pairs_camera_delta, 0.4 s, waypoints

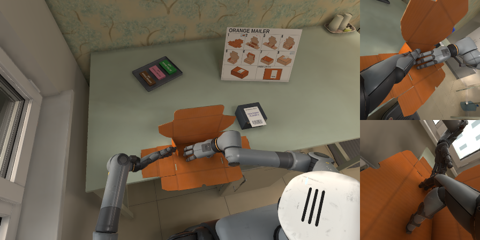R 89 175 990, -9 36 93, -99 7 -13, 96, tips 17 -17 120, 29 101 125, 6 107 124, -18 106 121. L -43 208 894, 85 53 4, -33 58 -75, 28, tips 60 -103 74, 33 -142 97, 6 -153 101, -22 -145 97. Base. Camera 1938, 2 -55 -84

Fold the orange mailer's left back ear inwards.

R: position x=+3 y=+3 z=+7 rotation rx=+0.0 ry=+1.6 rz=-0.6 grip=-8 thumb thumb_x=+0 thumb_y=+5 thumb_z=+2 index index_x=-1 index_y=-11 index_z=+2 middle middle_x=+0 middle_y=+0 middle_z=+0 ring ring_x=+0 ring_y=+0 ring_z=+0 | L: position x=+34 y=-10 z=+14 rotation rx=+2.0 ry=-3.4 rz=-3.1 grip=-1 thumb thumb_x=-2 thumb_y=+0 thumb_z=+0 index index_x=+0 index_y=+0 index_z=+0 middle middle_x=+0 middle_y=+0 middle_z=+0 ring ring_x=+0 ring_y=+0 ring_z=+0 | base forward=+0 left=+0 turn_left=+0.0
